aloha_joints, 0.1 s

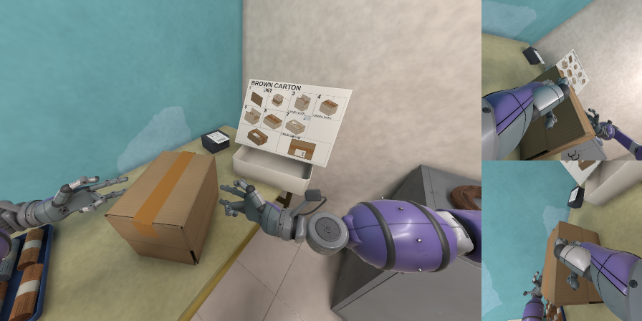R joints 78 65 -91 135 131 16 44, 385 -7 203, -1 99 15, 91 8 -42, 0, tips 54 91 67, 27 143 97, 6 33 82, -18 145 98. L joints 61 49 -28 51 142 -98 -2, 466 287 172, -53 -85 3, -84 53 10, 0, tips 55 -91 68, 27 -143 97, 6 -33 83, -17 -145 98. Torso joints 462. Base. Camera 157 -16 504, 78 -15 -60, -19 -98 0
[1.057, 0.850, -0.496, 0.882, 2.471, -1.715, -0.034, 0.00, 0.055, -0.091, 0.068, 0.027, -0.143, 0.097, 0.006, -0.033, 0.083, -0.017, -0.145, 0.098, 1.360, 1.143, -1.593, 2.353, 2.282, 0.284, 0.763, 0.00, 0.054, 0.091, 0.067, 0.027, 0.143, 0.097, 0.006, 0.033, 0.082, -0.018, 0.145, 0.098, 0.462, 0.000, 0.000, 0.000]

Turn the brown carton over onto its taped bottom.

[1.037, 0.830, -0.494, 0.897, 2.464, -1.707, -0.069, 0.00, 0.054, -0.091, 0.068, 0.027, -0.144, 0.096, 0.006, -0.033, 0.083, -0.017, -0.144, 0.097, 1.444, 1.055, -1.699, 2.357, 2.425, 0.423, 0.640, 0.00, 0.054, 0.091, 0.067, 0.027, 0.143, 0.097, 0.006, 0.033, 0.083, -0.017, 0.144, 0.097, 0.462, 0.000, 0.000, 0.000]
